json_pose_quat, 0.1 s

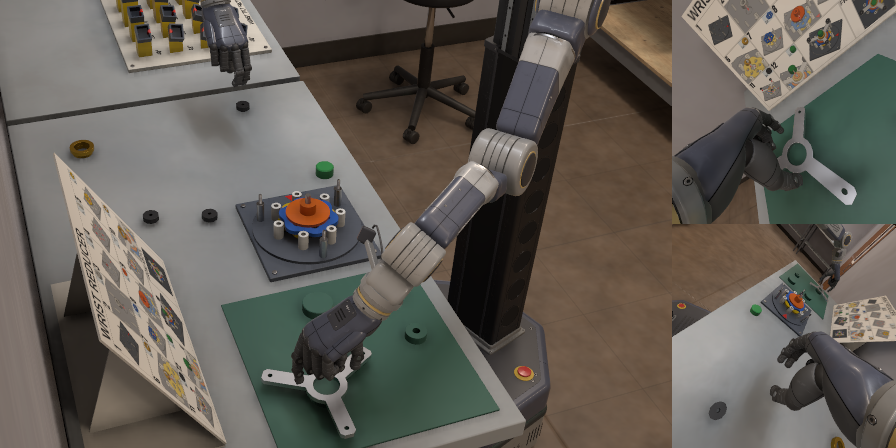R 380 -343 134, 0 0 -100, 26 97 0, 37, tips 15 21 124, 24 73 125, 6 73 125, -10 41 66, -22 39 59. L 696 335 59, -1 0 -100, -94 34 0, 49, tips 15 -3 124, 15 -91 126, 6 -44 74, -10 -40 66, -21 -39 60. Base. Camera 1349 1070 1125, -52 -58 -63, -77 64 4
{"right": {"position": [0.380, -0.343, 0.134], "rotation": [0.000, 0.131, 0.991, -0.001], "gripper": 0.037, "thumb": [0.015, 0.021, 0.124], "index": [0.024, 0.073, 0.125], "middle": [0.006, 0.073, 0.125], "ring": [-0.010, 0.041, 0.066], "little": [-0.022, 0.039, 0.059]}, "left": {"position": [0.696, 0.335, 0.059], "rotation": [0.002, 0.574, -0.819, -0.001], "gripper": 0.049, "thumb": [0.015, -0.003, 0.124], "index": [0.015, -0.091, 0.126], "middle": [0.006, -0.044, 0.074], "ring": [-0.010, -0.040, 0.066], "little": [-0.021, -0.039, 0.060]}, "base": [0.000, 0.000, 0.000]}

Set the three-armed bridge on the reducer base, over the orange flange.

{"right": {"middle": [0.006, 0.072, 0.125], "little": [-0.021, 0.039, 0.059]}, "left": {"position": [0.696, 0.335, 0.051], "rotation": [-0.002, 0.574, -0.819, 0.003], "little": [-0.022, -0.039, 0.059]}}
